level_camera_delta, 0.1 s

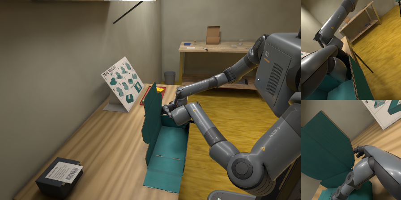R 17 560 782, -28 12 -95, -95 9 29, 96, tips 29 -26 116, 30 118 116, 6 119 118, -19 119 114. L 164 596 763, 6 97 25, -24 26 -94, 6, tips 16 -37 122, 25 -59 124, 6 -60 124, -14 -61 121. Base. Camera 1506, -2 49 87, 100 4 0

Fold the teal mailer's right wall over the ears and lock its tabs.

R500505500501500503500t478500497i500499500m500500500r500500499 L499500500500500500495t503486496i500508498m500505499r500503499 B500500500
